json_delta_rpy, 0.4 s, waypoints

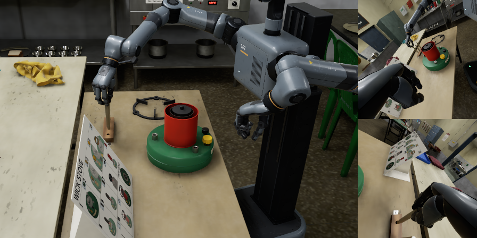R 684 -134 178, -1 0 -100, 76 65 -1, 6, tips 16 34 123, 24 55 125, 6 57 125, -13 42 57. L 401 452 315, 1 0 -100, -51 86 -1, 10, tips 16 -34 124, 25 -60 125, 6 -59 125, -13 -40 66. Camera 1021 1336 976, -35 -79 -51, -92 38 4

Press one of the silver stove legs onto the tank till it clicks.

{"right": {"position": {"x": -50.3, "y": 59.2, "z": 98.7}, "rotation": {"roll": -0.2, "pitch": 0.2, "yaw": 1.8}, "grip": 0.00, "thumb": {"thumb_x": 2.2, "thumb_y": 16.4, "thumb_z": -5.5}, "index": {"index_x": -1.0, "index_y": -8.7, "index_z": -3.9}, "middle": {"middle_x": 0.0, "middle_y": -7.9, "middle_z": -3.5}, "ring": {"ring_x": 0.2, "ring_y": -0.7, "ring_z": 0.3}}, "left": {"position": {"x": -0.4, "y": 0.1, "z": 0.2}, "rotation": {"roll": 0.1, "pitch": 0.0, "yaw": 0.0}, "thumb": {"thumb_x": 0.1, "thumb_y": 0.0, "thumb_z": 0.0}, "index": {"index_x": -0.4, "index_y": 0.2, "index_z": 0.0}, "middle": {"middle_x": 0.0, "middle_y": 0.5, "middle_z": -0.5}, "ring": {"ring_x": -0.2, "ring_y": 0.0, "ring_z": 0.1}}}
